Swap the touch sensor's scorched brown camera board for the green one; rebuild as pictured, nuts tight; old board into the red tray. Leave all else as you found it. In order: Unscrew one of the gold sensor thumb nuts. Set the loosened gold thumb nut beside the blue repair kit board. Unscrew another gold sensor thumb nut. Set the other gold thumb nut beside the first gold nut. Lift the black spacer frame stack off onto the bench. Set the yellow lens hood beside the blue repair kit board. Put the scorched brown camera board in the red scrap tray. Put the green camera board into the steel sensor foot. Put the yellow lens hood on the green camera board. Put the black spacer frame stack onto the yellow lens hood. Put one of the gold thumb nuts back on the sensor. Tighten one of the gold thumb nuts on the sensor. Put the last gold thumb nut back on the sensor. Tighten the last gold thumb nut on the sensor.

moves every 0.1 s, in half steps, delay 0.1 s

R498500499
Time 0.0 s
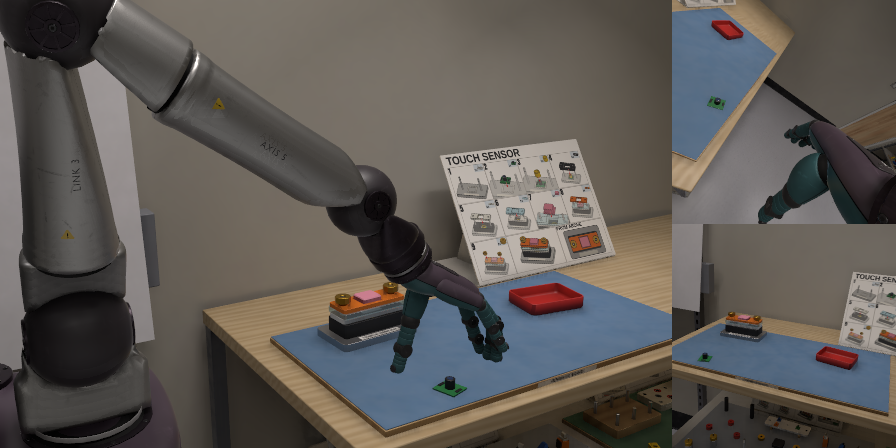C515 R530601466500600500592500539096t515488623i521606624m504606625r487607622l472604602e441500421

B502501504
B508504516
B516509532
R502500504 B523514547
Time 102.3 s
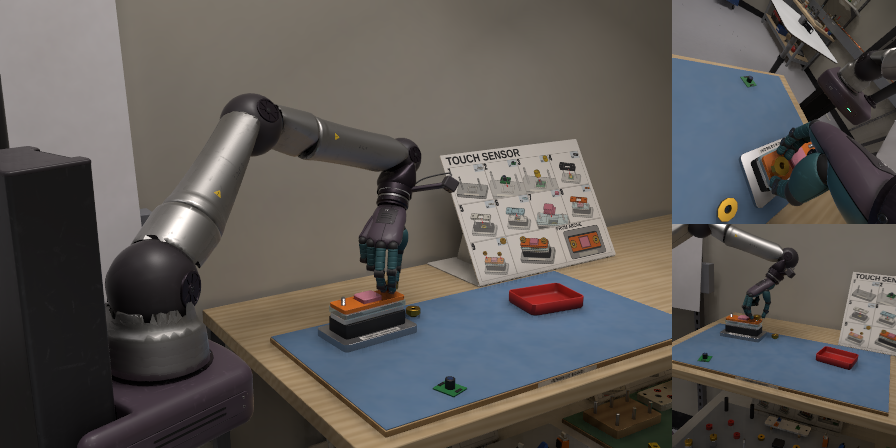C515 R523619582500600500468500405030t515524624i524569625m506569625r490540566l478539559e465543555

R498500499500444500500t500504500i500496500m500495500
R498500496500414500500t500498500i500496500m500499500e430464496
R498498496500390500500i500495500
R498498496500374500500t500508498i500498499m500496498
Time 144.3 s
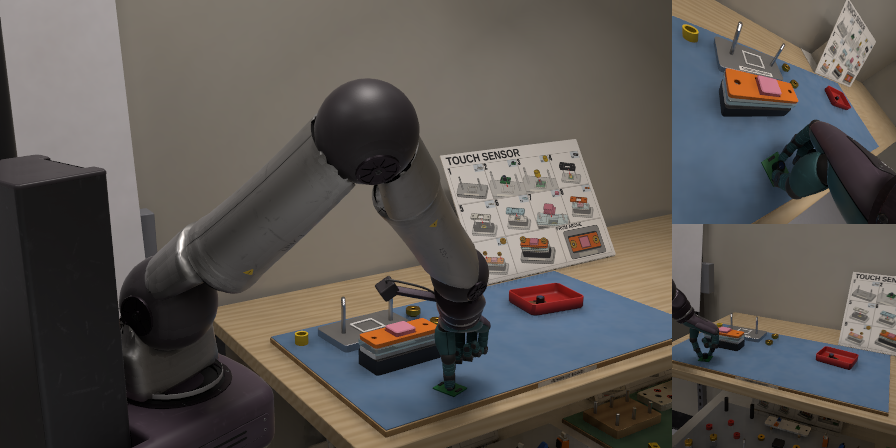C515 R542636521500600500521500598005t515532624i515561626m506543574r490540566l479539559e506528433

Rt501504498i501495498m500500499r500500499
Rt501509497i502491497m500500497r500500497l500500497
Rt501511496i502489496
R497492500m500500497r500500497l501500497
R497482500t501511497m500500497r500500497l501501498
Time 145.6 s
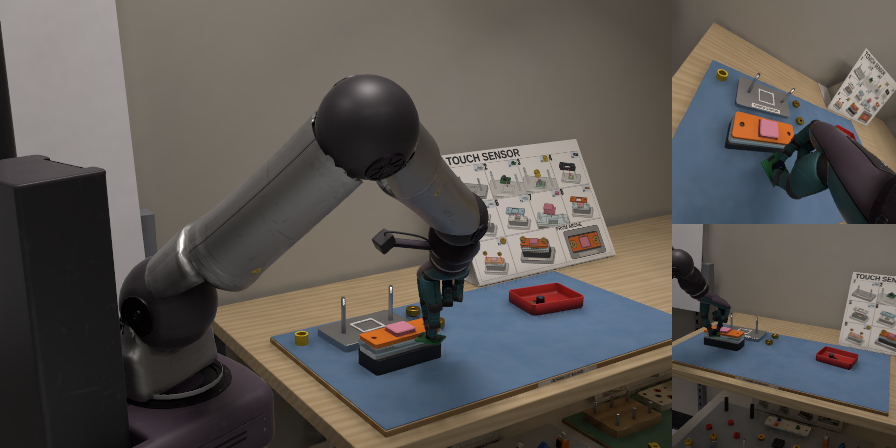C515 R533618537501600500482500598003t515534624i516559625m506544565r490541557l479541552e511530439

R439470610502422501500m500501498r499501499l500501499
R436476611500422500500
R437482609500422500500
R439490603500426500500r500502499
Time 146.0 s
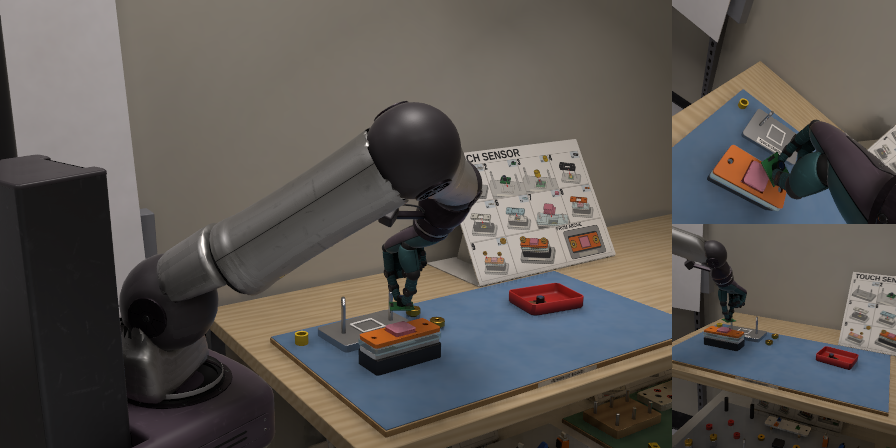C515 R523613556500600500440500580003t515534624i516559625m506545563r490542556l478542551e523539457

R447498591500436500500
R455506575500446500500
R466512555500460500500e515542585
R478516536500474500500
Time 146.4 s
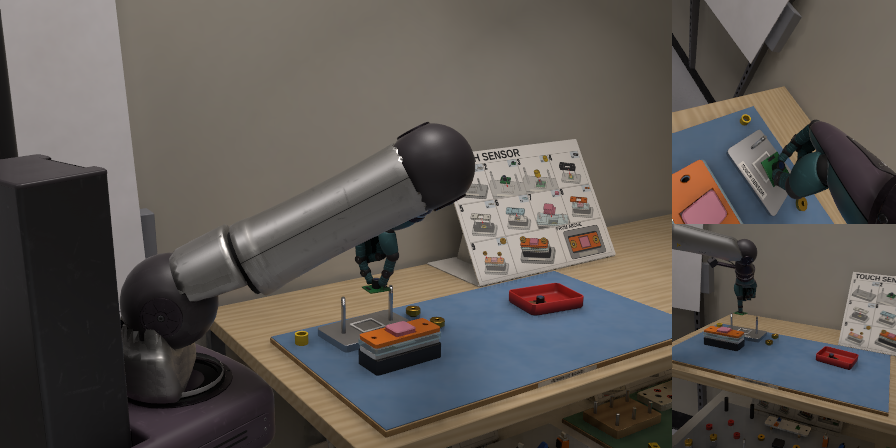C515 R515613571500600500416500555003t515534624i516559625m506545563r490543556l478542551e527545473

R487514518500486500500
hold
R497502500
hold
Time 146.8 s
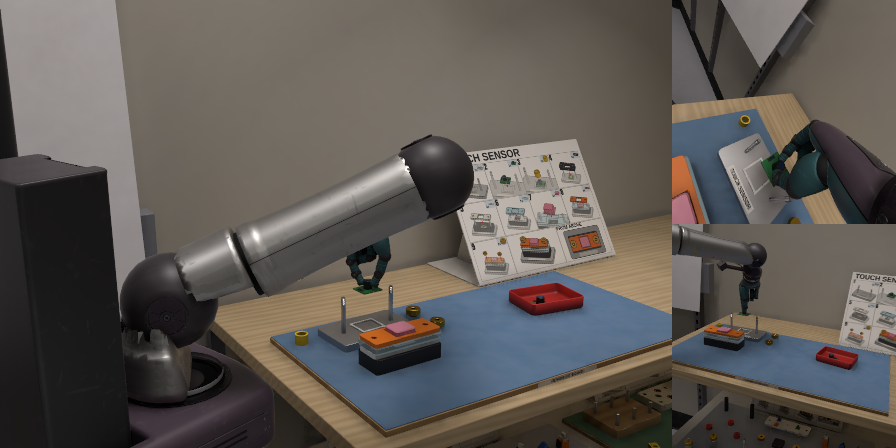C515 R512615575500600500410500544003t515534624i516559625m506545563r490543556l478542551e528549480

hold
R498506499501500496500
R498516499499500492500
R498530499497500485500
R498542499497500482500
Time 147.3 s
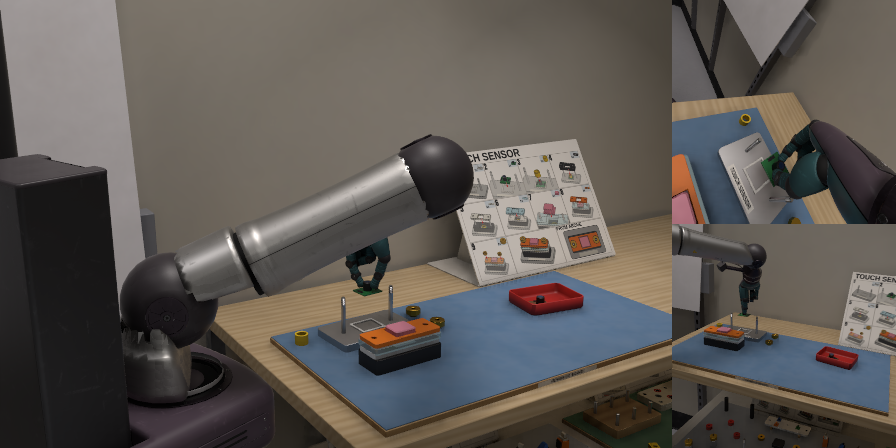C515 R512616575502600500410502544003t515534624i516559625m506545563r490543556l478542551e528549481

R498556499497500485500
R500566497
R498558499
R498544499
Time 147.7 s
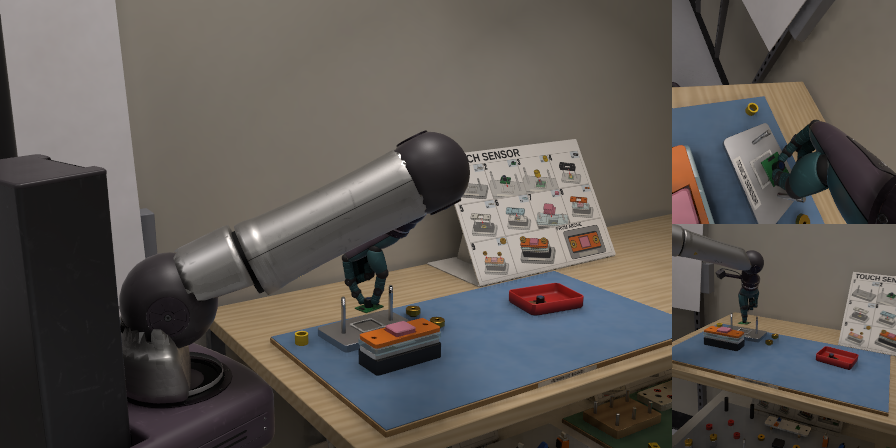C515 R512625575510599498411510544003t515534624i516559625m506545563r490543556l478542551e527549483

R498526499
hold
R497504497
R494500498
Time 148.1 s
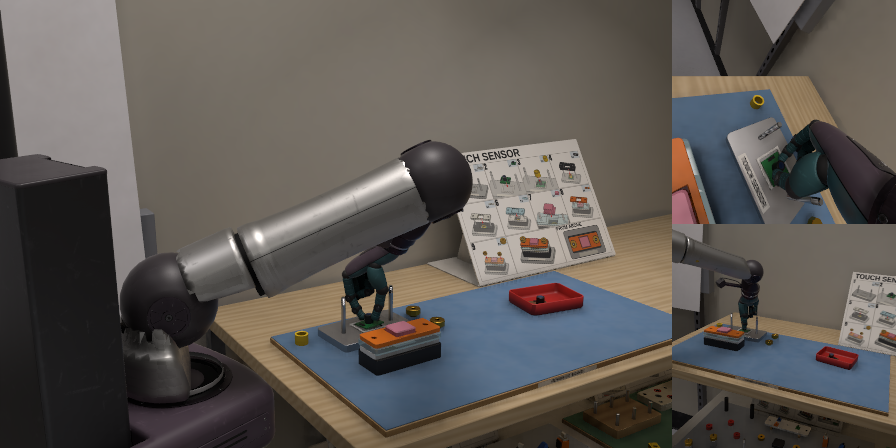C515 R512632576511599498411511544003t515534624i516559625m506545563r490543556l478542551e528551484

R490500499
R492500501
R494500500502500507500
R498502499504500511500
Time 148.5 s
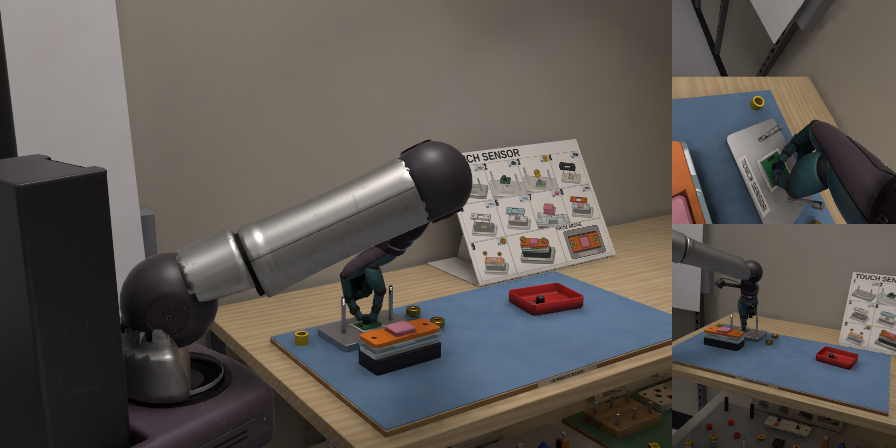C515 R511632576511599498411511544004t515533624i516559625m506545563r490543556l478542551e528552484

R503504497504500517500
R503504497504500517500
R504502498
R504502498
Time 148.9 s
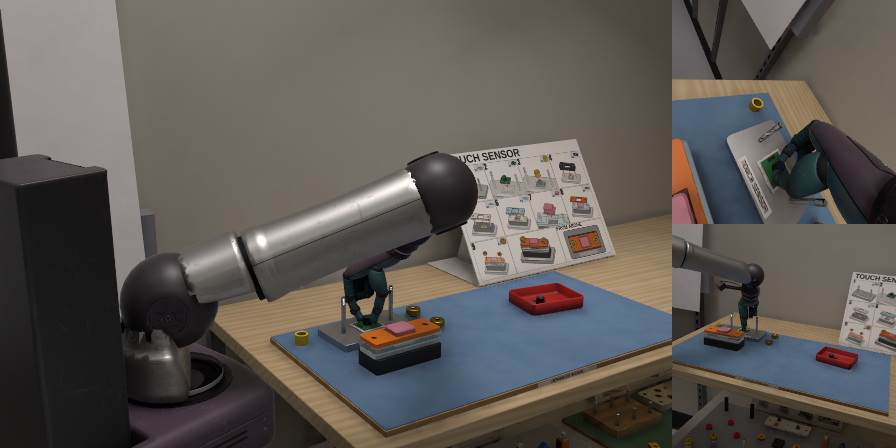C515 R512632576502600500410502544004t515533624i516559625m506545563r490543556l478542551e530556482

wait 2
Rt502509498i501493498
Rt500503499i500498499
Rt500499500i500501500
Rt500496500i500503500
Rt500495500i500504500
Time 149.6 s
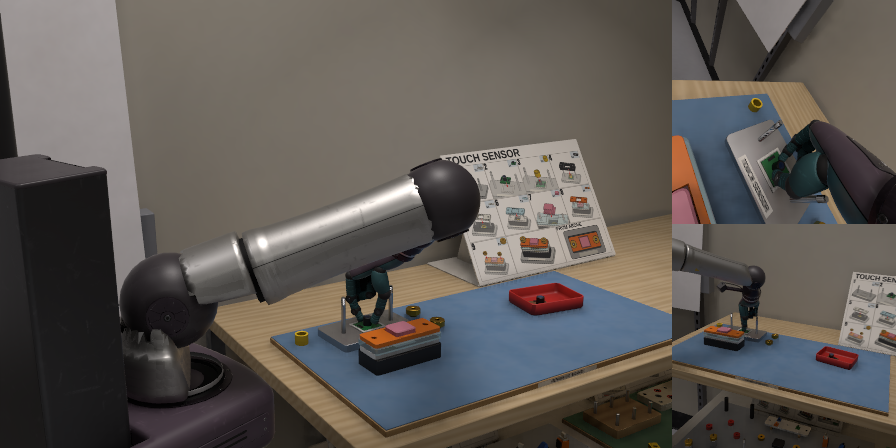C515 R512633576501600500410500544005t515532624i516561625m506545563r490543556l478542551e531557482

Rt500489500i500511500m500498503r500498504l500498504
Rt500492500i499509500m500497505l500499503
Rm500501507r500498507l501498506
Rm500501507l500500503
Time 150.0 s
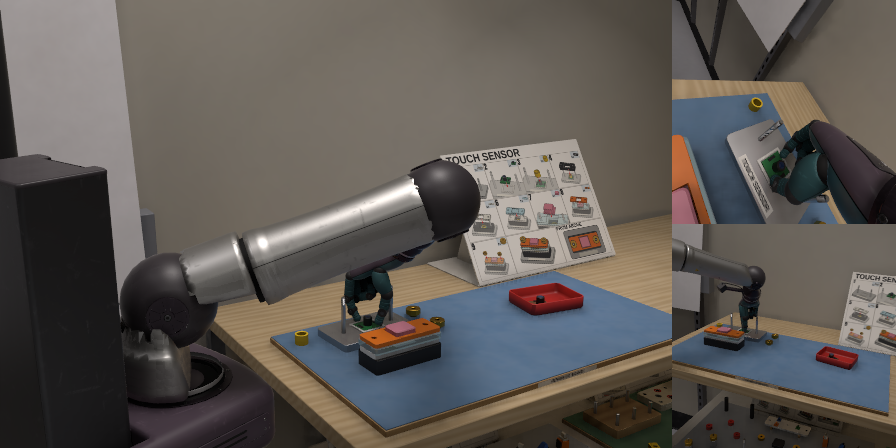C515 R512633576501600500410500544018t515524624i516569625m507543565r490542559l478540553e531557482

Rm500501506l500500503
R498496499m500499504r500500502l500500502
R498488499m500500502r500500502
R498474499r500500502e500498494
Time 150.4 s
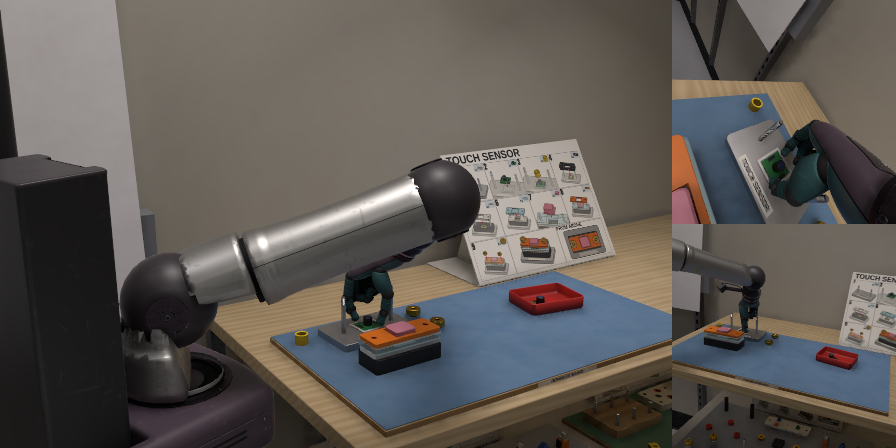C515 R512633576501600500410500544020t515522624i515571625m507543573r490541564l478540558e531557482

R495450496l501500501e496484492
R490428494502502501500r500499501
R469412487500506500500
R446410481500510500500l500499501
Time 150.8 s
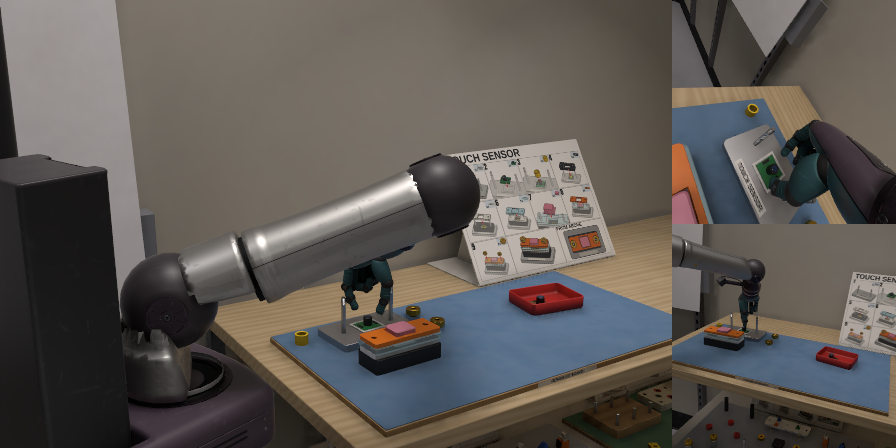C515 R511624575500600501410500544020t515522624i515571625m507544574r490540566l479540559e529552479

R421424473499516502500
R403448466499520502500
R397486463499522502500
R402520465499522502500
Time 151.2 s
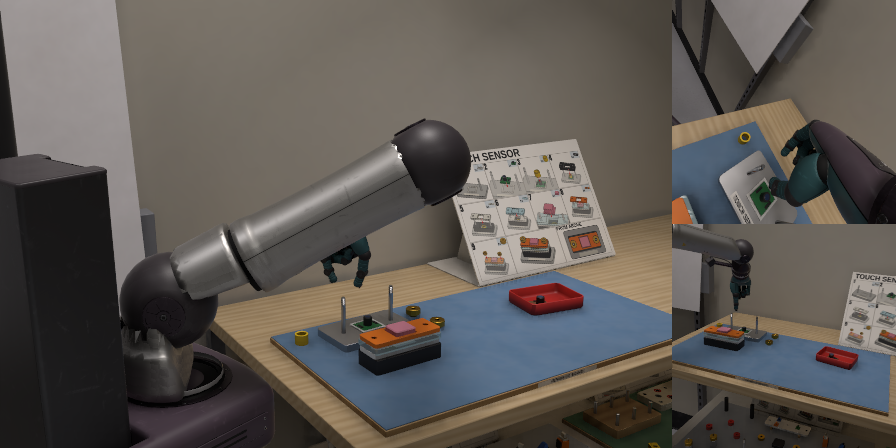C515 R500612572500600500414500551020t515522624i515571625m507544574r490540566l479539560e525542474

R418552470499518502500
R437574476500514500500
R460580482500508500500
R476572491502504501500
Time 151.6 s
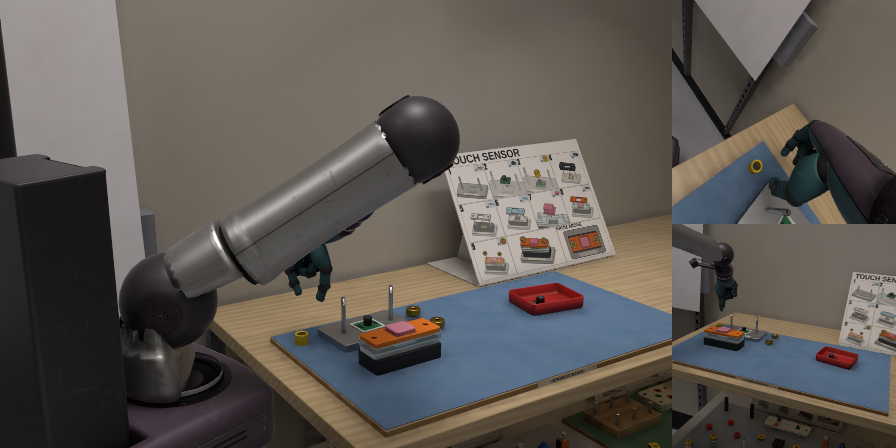C515 R485619566500600499421501561020t515522624i515571625m507544574r490540566l478539560e522536471

R488554495502502501500
R494538498
R498520496
R500508497
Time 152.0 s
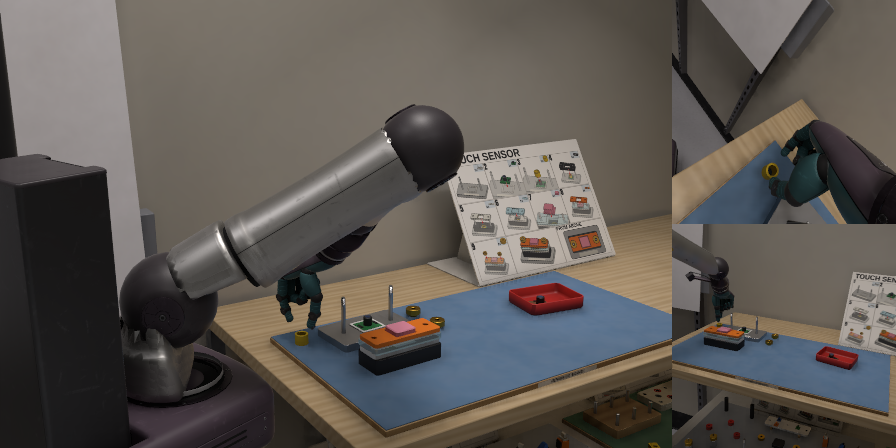C515 R482630565500600500422500562020t515522624i515571625m507544574r490540566l478539560e524539474

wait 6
R500498497
hold
hold
R500510497
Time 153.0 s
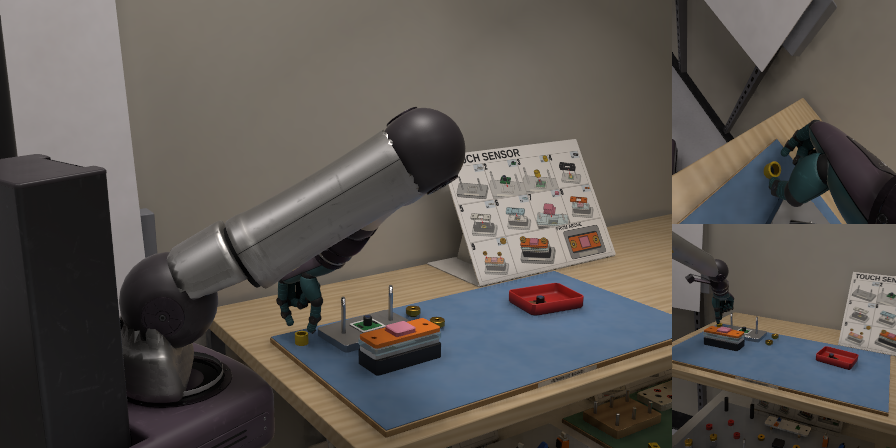C515 R482631565500600500422500562020t515522624i515571625m507544574r490540566l478539560e524540474

R500522497
R500530497
R498526499
R498518499
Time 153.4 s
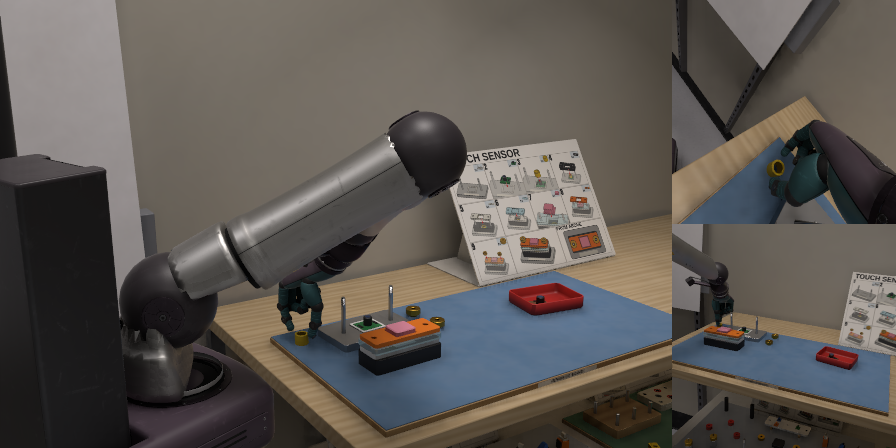C515 R483635565500600500422500562020t515522624i515571625m507544574r490540566l478539560e525542475

hold
hold
hold
Rt500505500i500495500
Rt500511500i501489500
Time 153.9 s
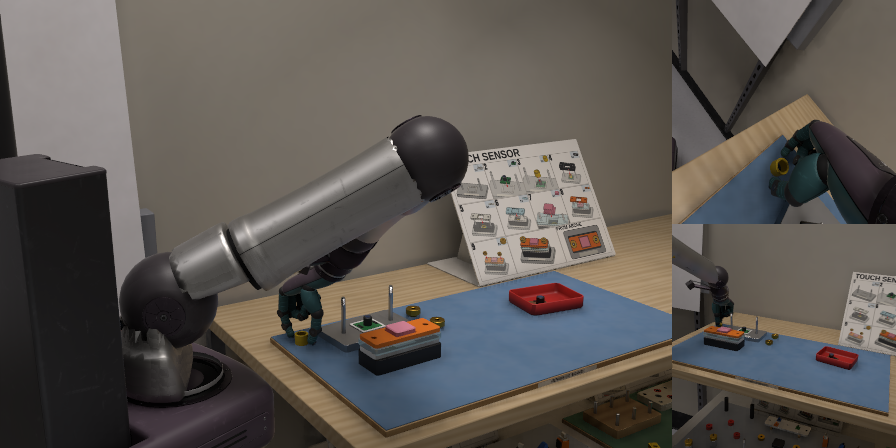C515 R482636565500600500422500562020t515522624i515571625m507544574r490540566l478539560e525543476

Rt500511500
Rt500502500i500498500
Rt500505498i500495498m500500498r500501498l500500498
Rt501510497i501491497m500500497r500500497l501500497
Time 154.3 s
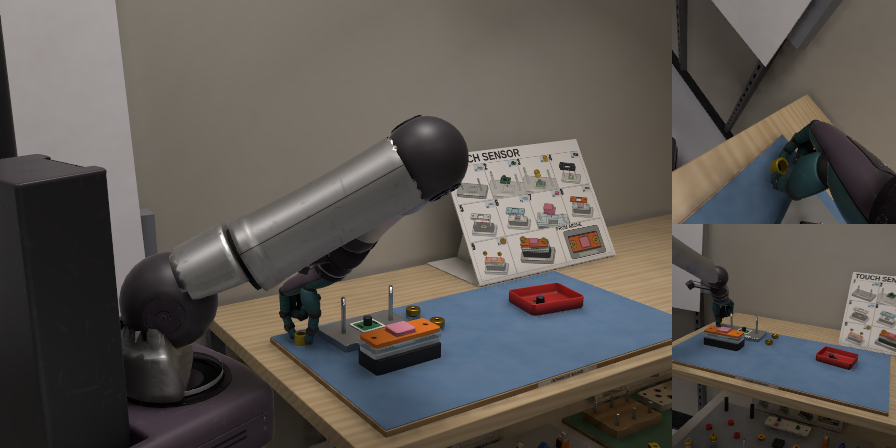C515 R482636565500600500422500562011t515528625i516565626m507544574r490540566l478539560e525543476

R498496499i501490497m500500497
R498488499t501511497i502490497m500500497r500500497l501501497e500500494
R501474498m500500497r500500497e497494487
R504454498m500500497l501501498e493486484
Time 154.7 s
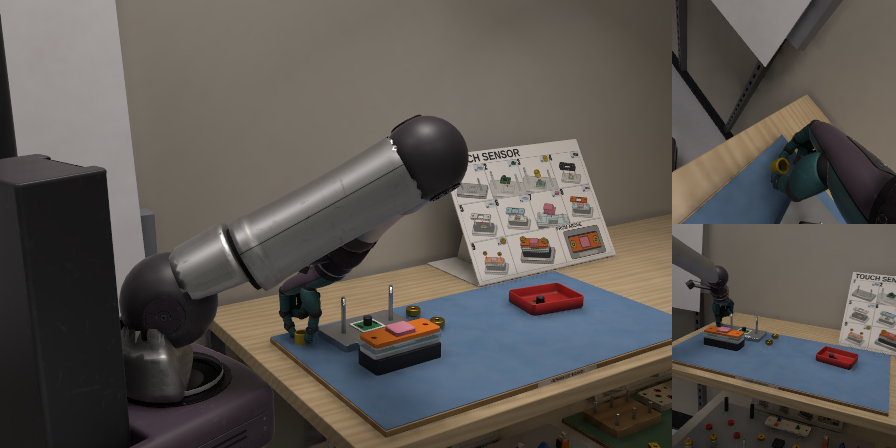C515 R482635565500600500422500562009t515530624i516564625m507544570r490540562l479539556e525542475

R510432501500498500500m500500497r500500497l500500498
R525414508500494500500
R542404515500490500500m500500497r500501497l500500498
R566414521500486500500
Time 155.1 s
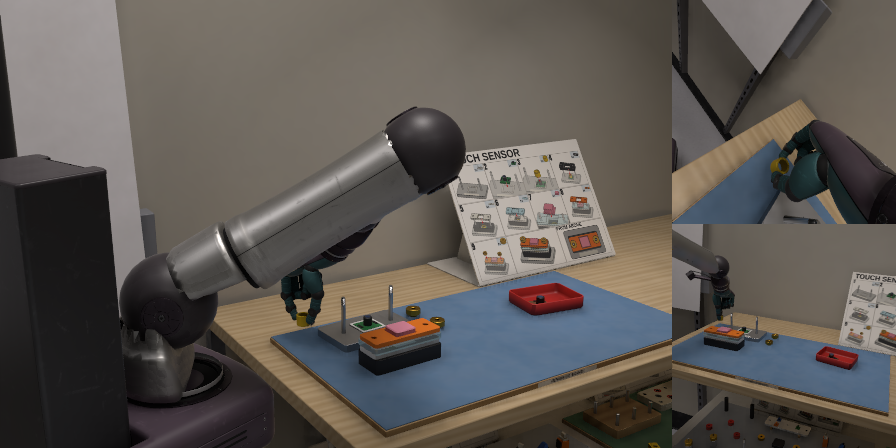C515 R484626566500600500421500562009t515530624i516564625m507544567r490540559l479540554e524539472

R586430528500482500500m500500497r500501498l500501498
R596458531500478500500
R596482531500478500500
R585502527500480500500m500501499r499501499l500501499
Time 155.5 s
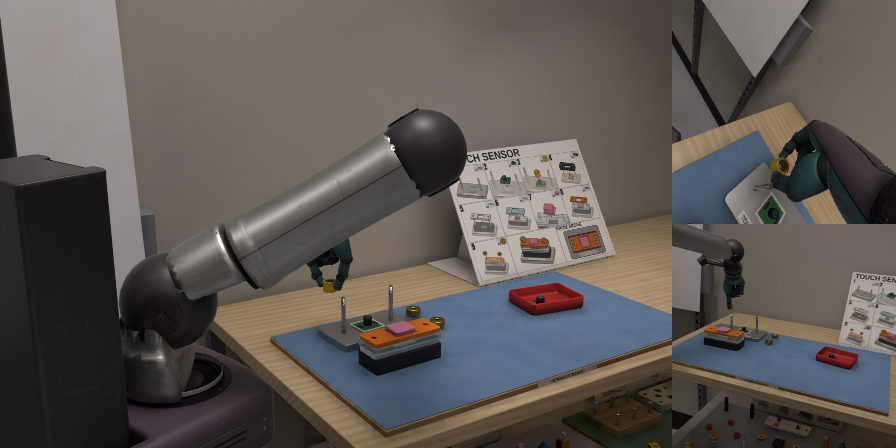C515 R498613570500600500415500553009t515530624i516564625m507544564r490541557l478541552e525541473

R569512521498484499500
R547516513498490499500
R528516508498494499500r500502499
R513512503
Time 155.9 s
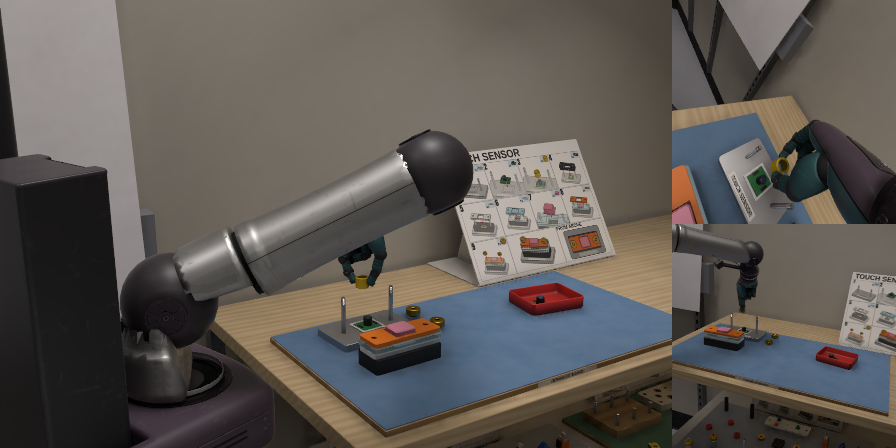C515 R511614575500600500410500544009t515530624i516564625m507545563r490542556l478542551e528548479

hold
hold
hold
R498508499
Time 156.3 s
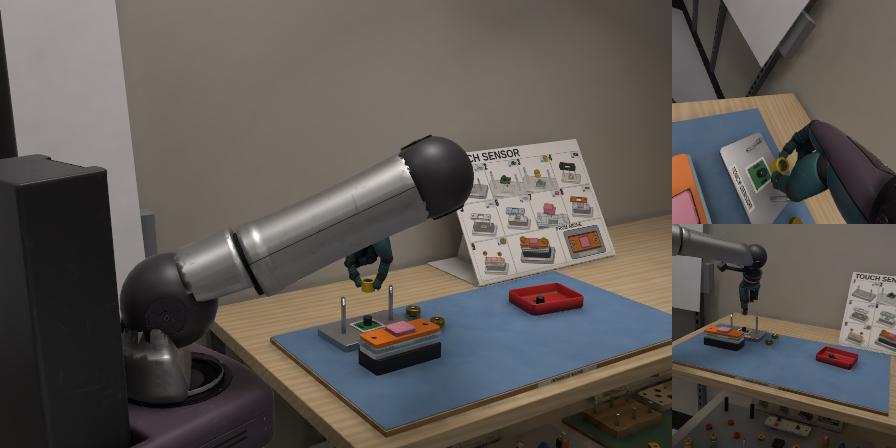C515 R512616575500600499410500543009t515530624i516564625m507545563r490543555l478542551e528549481

R498522499
R497540497503500500500
R497552497e513532500
R498550496
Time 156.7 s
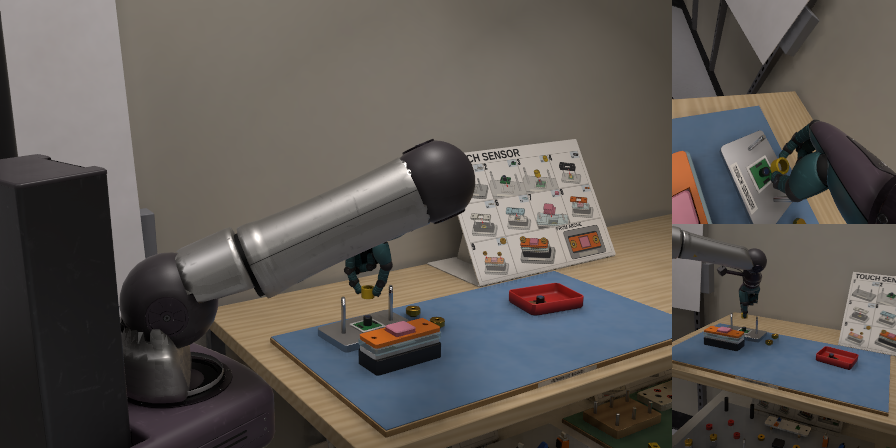C515 R512620575500600500410500543009t515530624i516564625m507545563r490543555l478542551e529551481

R500542497
R500530497
R498522499
R498520499
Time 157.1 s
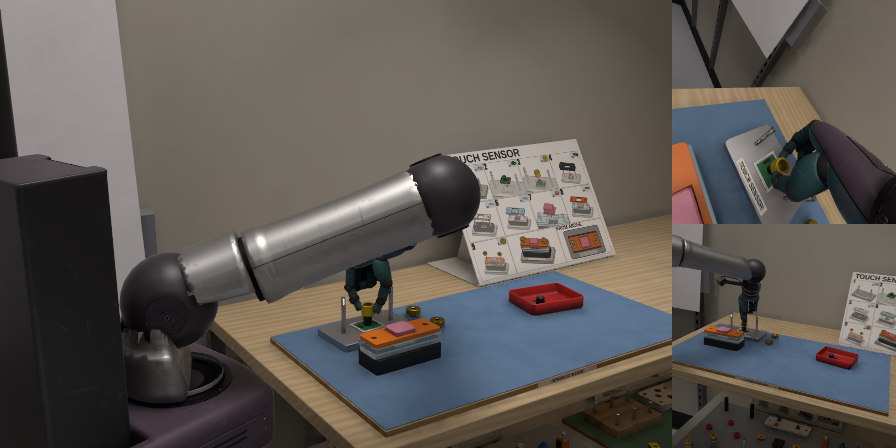C515 R512628575500600500410500543009t515530624i516564625m507545563r490543555l478542551e530555481

R498520499
R498520499
R498518499
R498512499
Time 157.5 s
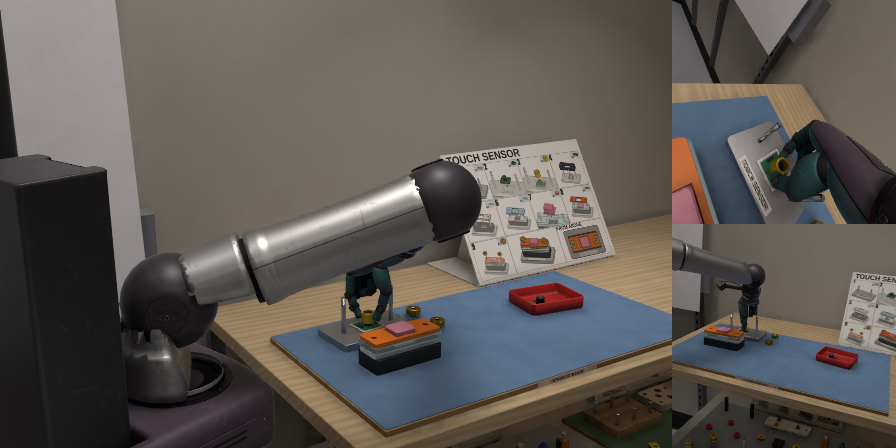C515 R512631575500600501410500543009t515530624i516564625m507545563r490543555l478542551e531557481

hold
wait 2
Rt501505499i500495499
Rt500501500i500500501
Rt500498500i500502500
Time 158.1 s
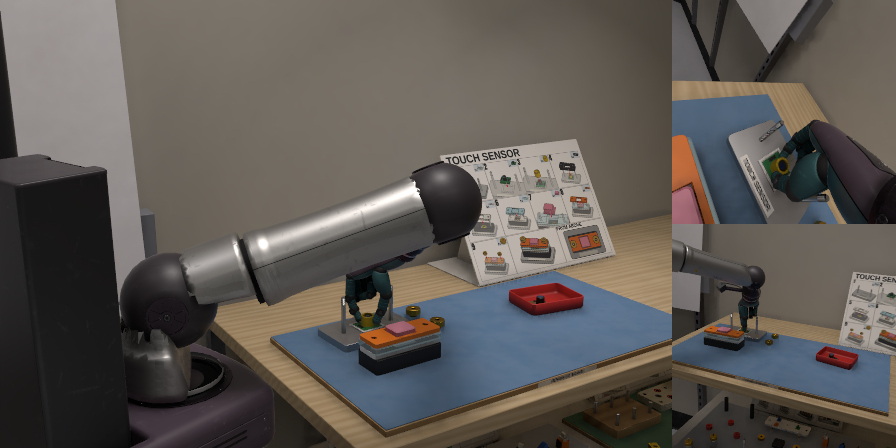C515 R512632575500600501410500543010t516530624i516564625m507545563r490543555l478542551e531558481

Rt500496500i501504500
Rt500496500i500504499
Ri500503500
Rt500497500i499502500m500499505r500498504l500499504
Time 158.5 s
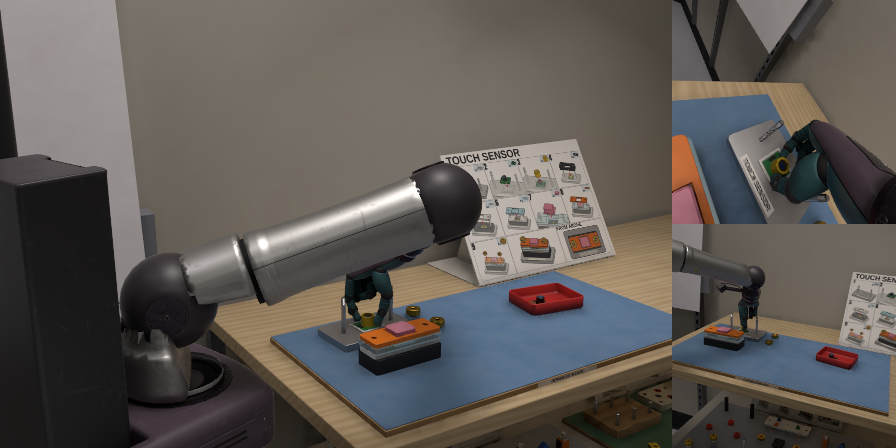C515 R512633575500600501410500543016t515526624i516569625m507545563r490543555l478542551e531558481

Rt500497500m500499506l500499503
R498492499i499501500m500500506r500498507l501498506
R498480499m499500506l500500503
R502462494500502500500i500501500m499500505r500500502l500500503
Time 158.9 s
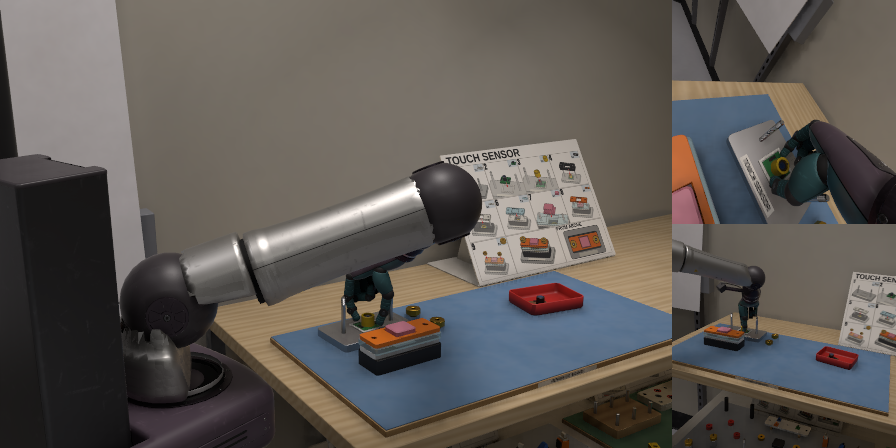C515 R512632575500600501410500543018t515523624i515570625m507544568r490541560l478540554e531557481

R505446488500506500500m500499504r500500502l500500502
R513440466500518500500m500500502r500500502
R524446437500534500500
R538456412500550500500m500500501r500500502l501500501e481446380
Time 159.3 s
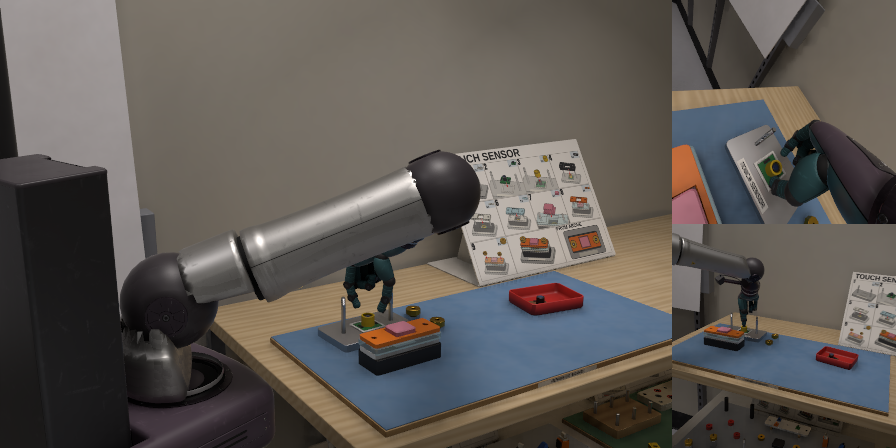C515 R513625573500600501412500547019t515523624i515571625m506543573r490541564l478540558e530553478

R545468397500560500500
R544482398499560502500r500499501
R537492409499554502500l500499501
R528502429499542502500
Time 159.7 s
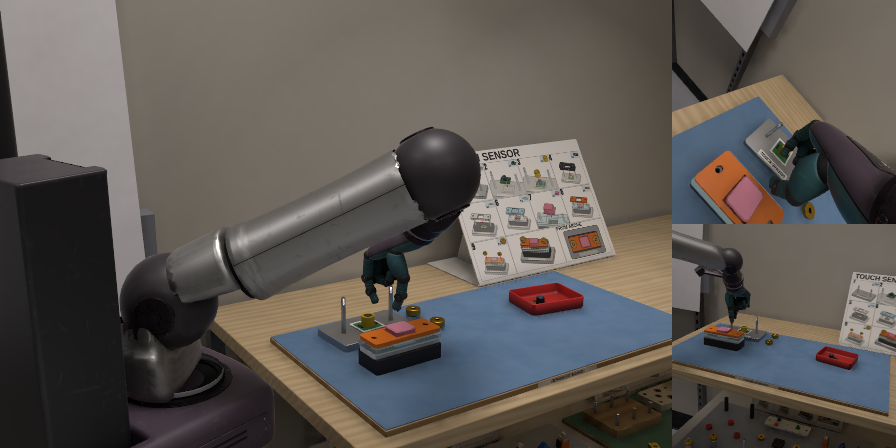C515 R521618555500600500434500575019t515523624i515571625m506543574r490540566l479540559e523541452

R519508453500528500500
R510508472500516500500
hold
R500502494
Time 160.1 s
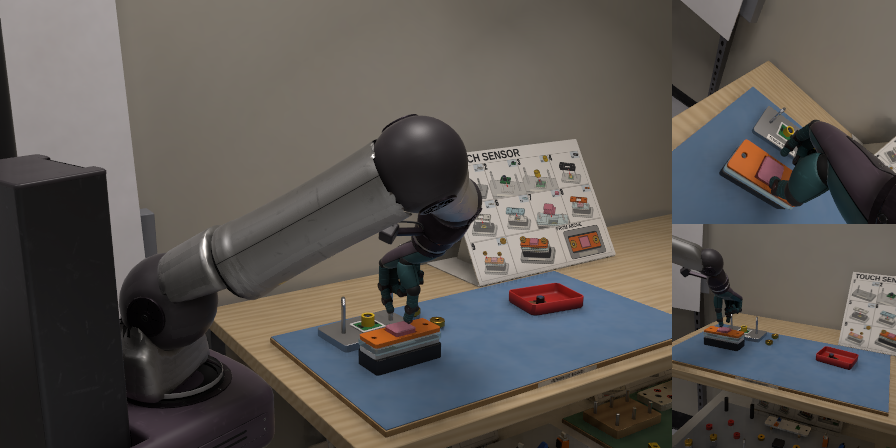C515 R524620547500600500448500585019t515523624i515571625m506543574r490540566l478539560e520538445

hold
hold
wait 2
Rt500496501i500505501m500500504r500500501
Rt500485502i501516502m499505522r500498512l501499504
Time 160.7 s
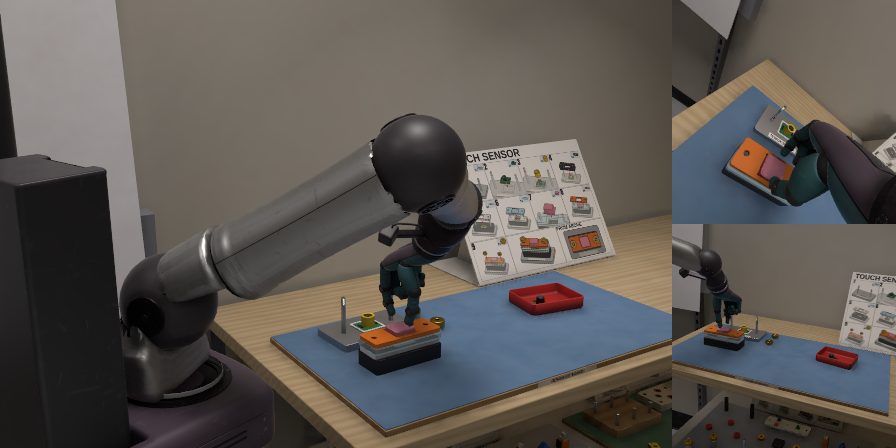C515 R524620547500600500448500585020t515522624i515572625m506543575r490540566l478539560e520538445

Rt500474501i501527501m497528544r498513541l501500525
Rt500470498i505528498m497552544r496539554l497524546
Rt500478497i505519497m498553528r497565542l492558540
Rm501538509r499550517l492563518
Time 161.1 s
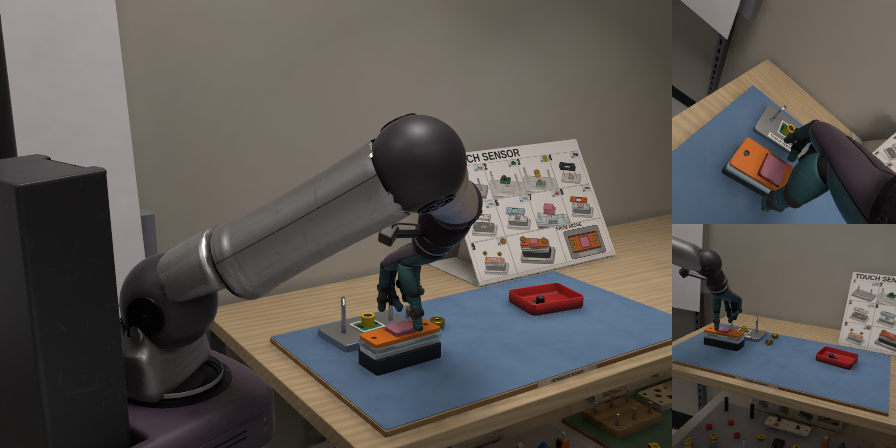C515 R524620547500600500448500585079t515495625i518601626m503578622r487561616l478547597e520538445

Rm501518501r501532500l495540499
Rr501513498l500515495
R498500499t500505501i500495500m500495499r500498499l501496502
R498510499t500511501i500488500m500489499r500490499
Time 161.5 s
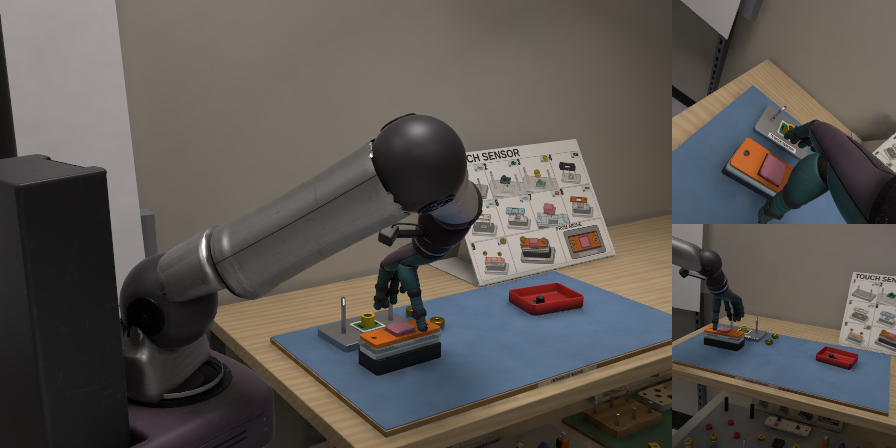C515 R524620547500600500448500585096t515489623i521603625m504604626r488605622l472600605e520538445

R498522499t500508501i500490500m500489500l500497502
R498536499t500506500m500495500r500496500l500498501
R498544499t500504500m500497500r500498500
R498550499t500509501i500499500m500497500r500498500
